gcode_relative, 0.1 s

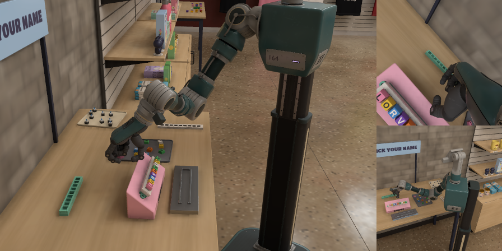R 596 -246 108, 0 0 -100, 74 -67 -1, 16, tips 17 25 106, 17 69 107, 6 44 74, -10 40 66, -21 39 60. Base. Camera 1329 456 678, -76 -51 -41, -56 83 2

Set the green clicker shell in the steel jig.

G91 G1 X16.7 Y-21.0 Z-2.7 A0.0 B0.0 C-2.0 S15.6
